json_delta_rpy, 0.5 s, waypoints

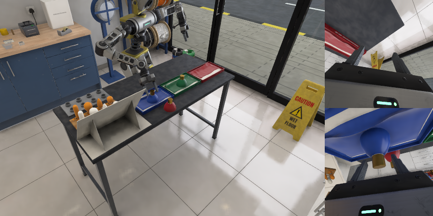R 466 -460 85, 61 -24 -76, 37 93 0, 68. L 343 296 202, 33 10 -94, -31 95 -1, 80. Base. Camera 1182 -1470 967, -41 65 -64, 85 53 0

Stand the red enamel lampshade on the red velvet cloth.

{"right": {"position": {"x": 2.7, "y": -0.9, "z": 63.1}, "rotation": {"roll": -0.4, "pitch": -0.2, "yaw": -0.6}}}
